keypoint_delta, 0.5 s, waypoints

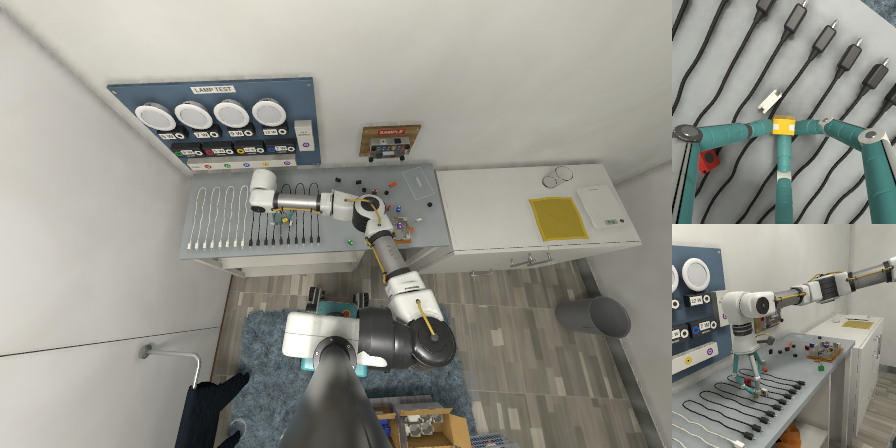R -234 1013 394, 4 100 -6, -99 3 -10, 12, tips 0 -18 199, 14 9 199, -2 1 198. Base. Camera 1040, 0 94 34, 100 0 0

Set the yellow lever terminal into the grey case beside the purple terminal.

R578450499492500504516500500t500506499i493493497m504497498 B500500500
